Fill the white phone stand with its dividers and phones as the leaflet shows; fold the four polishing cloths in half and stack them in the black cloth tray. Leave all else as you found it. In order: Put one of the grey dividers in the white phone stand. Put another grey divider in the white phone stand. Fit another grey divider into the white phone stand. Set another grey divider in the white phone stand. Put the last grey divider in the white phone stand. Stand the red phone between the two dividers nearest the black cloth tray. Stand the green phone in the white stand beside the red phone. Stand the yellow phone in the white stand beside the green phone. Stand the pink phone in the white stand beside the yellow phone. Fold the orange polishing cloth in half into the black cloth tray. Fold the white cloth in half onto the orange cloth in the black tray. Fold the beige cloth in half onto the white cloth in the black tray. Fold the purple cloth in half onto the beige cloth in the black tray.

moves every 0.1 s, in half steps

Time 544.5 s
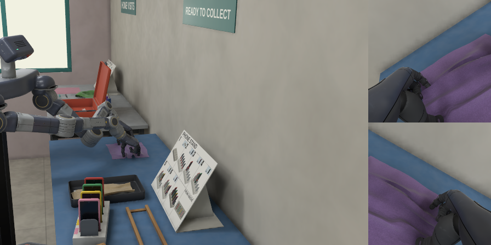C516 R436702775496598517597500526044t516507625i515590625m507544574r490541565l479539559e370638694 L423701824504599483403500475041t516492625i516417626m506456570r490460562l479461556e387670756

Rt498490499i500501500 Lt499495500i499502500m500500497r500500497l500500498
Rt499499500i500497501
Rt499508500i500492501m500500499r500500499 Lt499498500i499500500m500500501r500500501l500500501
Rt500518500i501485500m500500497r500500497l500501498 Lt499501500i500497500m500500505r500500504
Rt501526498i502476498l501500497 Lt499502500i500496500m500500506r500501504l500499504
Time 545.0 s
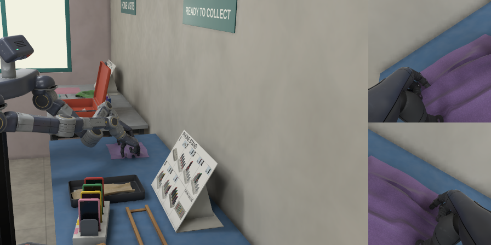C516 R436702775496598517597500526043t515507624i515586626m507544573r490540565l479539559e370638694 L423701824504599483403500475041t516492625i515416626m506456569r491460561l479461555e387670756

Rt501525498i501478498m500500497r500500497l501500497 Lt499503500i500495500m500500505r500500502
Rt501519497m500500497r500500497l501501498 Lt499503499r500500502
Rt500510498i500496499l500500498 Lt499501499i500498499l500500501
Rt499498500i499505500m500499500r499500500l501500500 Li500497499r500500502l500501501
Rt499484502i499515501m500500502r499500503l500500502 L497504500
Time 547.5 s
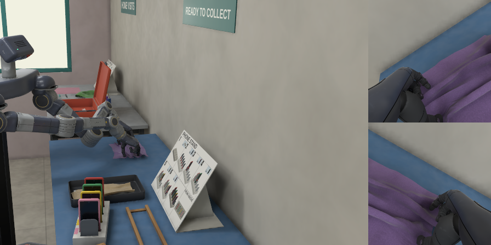C516 R436702775496599517597500526038t516511624i515586625m506543574r490540566l479539560e370638694 L423701824504599483403500475039t516491624i515417625m507457574r490460566l479461560e387670756

Rt499502500i500501500 Lt499504500
Rt500513499i501491500m500500499r500500498l500500498 Lt500493500i500503500
Rt501523497i502480498m500500497r500500497 Lt500484499i501512499m500500498r500500498l500500498
Rt502532494i502472496r500500497l501500497 Lt501474497i502523497m500500497r500500497
Rt502522495i502479496m500500497r500500497 Lt501469495i502527495m500500497l501500497
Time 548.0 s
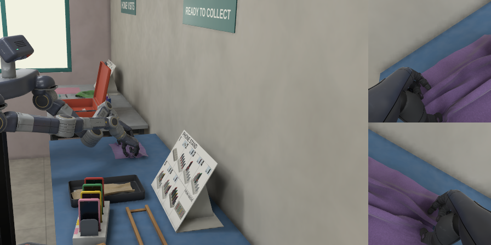C516 R436702775496599517597500526010t516531622i516569624m506543572r490540563l479539558e370638694 L423702824504599483403500475028t516485624i516427625m507457572r490460564l478461558e387670756

R499500499t501509498i501491498m500500498 L500502500t501476495m500500497r500500497
R499492499t499494502i499504501m499500500r500501500 L499494499t500490498i500506499m500500497r500500497l501499497
R499484499t498483504i498512503m500500502r500500502l500500502 L496486498t500500501i500499502l500500498
R496482498t498477504i498517503l500500503 L497482500t499508503i499492503m500500501r500500501l501500500e508488500
R496482498m500500502r500500502l500500502 L499482499t499517503i498485503l500501503
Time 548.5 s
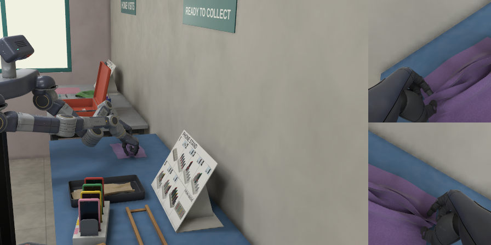C516 R436700775496599517597500526017t515525623i515572625m506543572r490540564l479539558e371637693 L423700824504599483403500475002t516465622i517440623m507457569r491460561l479461555e388669757

R499482499m500500502r500500502l500500502 L499482499t499520503i498482502m500500502l500500504
R499486499m500500502l500500501 L499486499m500500502r499500502
R497492500 Lm500500504l500500502
Lr500500502
L499498499r500500502
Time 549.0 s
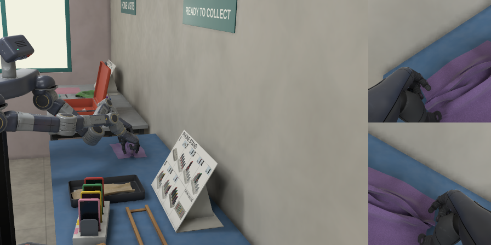C516 R436698776496599517597500526030t515515624i515578625m506543574r490540566l479539560e371636693 L423697824504599483403500475031t515485624i515422625m507457574r490460564l479461559e389668757

hold
R497498497502500496500 L496498498500500494500
R493494498505500485500 L492498497504500483500
R490494498507500475500e519492461 L489496497507500475500
R486500497507500472500e516492467 L486498497508500471500
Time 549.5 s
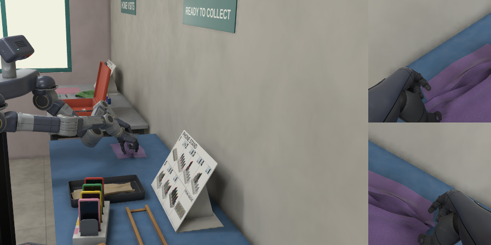C516 R435697775509598520596486525030t515515624i515578625m506543574r490540566l479539560e374635688 L422697824517598487404514475031t515485624i515422625m507457574r490460565l479461560e388670755

R486504497507500475500e510498475 L486504497507500472500
R490508498507500478500e505504485 L490508498507500478500
R493510498506500483500 L494508497504500483500e481522491
R496508498503500492500 L496508498e478524496
R497504500 L497506500e483516499
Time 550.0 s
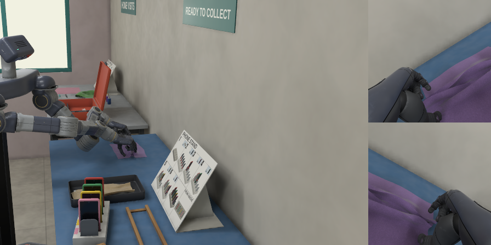C516 R434699775524594524592471524030t515515624i515578625m506543574r490540566l479539560e376636684 L421699824532594490408529476031t515485624i515422625m507457574r490460565l479461560e383675752

R497506500 L499504499
R497506497 L497504497
R494502497 L494504497
R490502495 L490504498
R485500495 L485502495
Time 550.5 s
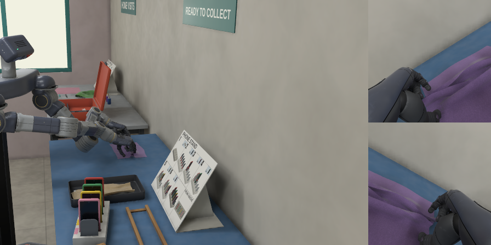C516 R433700775524594524592471524027t515518624i515578625m506543574r490540566l479539560e376636684 L420699824532594490408529476027t515481624i515422625m507457574r490460565l479461560e381676752

R479500495t500497501 L480502493t500503500
R476500495t500496501 L475502493t499505500
R473500492t500495501 L472500493e480520496
R471500492t499494500 L471500492t499507500e473524497
R471500492 L471500492500500500500e476520497
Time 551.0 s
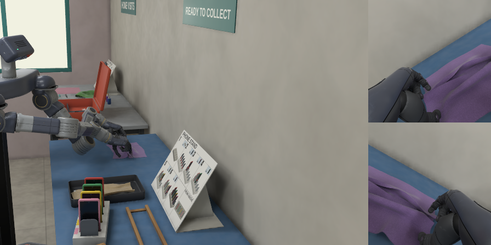C516 R427699773524594524592471524028t515517624i515578625m506543574r490540566l479539560e377636680 L414699822532594491408529476028t515483624i515422625m507457574r490460565l479461560e377680751

R472500493t499493500 L471500492t499507500
R472502493 L471502492t500506501
R471502492t499494500 L471502492t500506501
R469502493e503494492 L469502490
R469502493t499493500 L469502490t499508501
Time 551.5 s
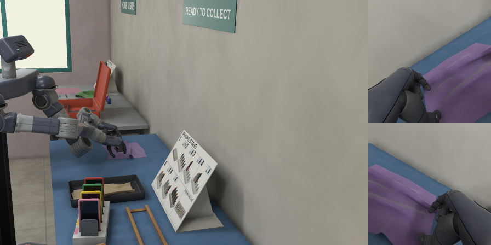C516 R420699772524594524592470524028t515517624i515578625m506543574r490540566l479539560e378635678 L407699820533594491408530476029t515483624i515422625m507457574r490460565l479461560e374683751

R469500493 L469502493e477516499
R471502492 L469502493e469520499
R471502492t499493501 L469502493t499509500e472518499
R471502492 L471502492
R472502493 L472502493
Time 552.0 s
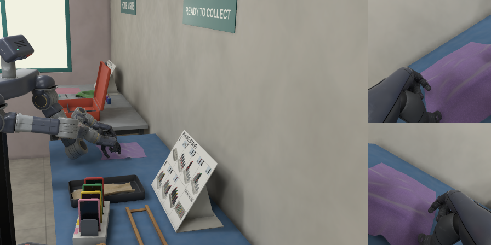C516 R412699769524594524592470524029t515516625i515578625m506543574r490540566l479539560e378635676 L400699818533594491408530476030t515484625i515422625m507457574r490460565l479461560e368687751

R476504495 L475504493t500508500e483512499
R479504495 L478504493e477514499
R483502496 L482504495t500509500e476514497
R486502497t499491500 L486502497e480510499
Le489506499
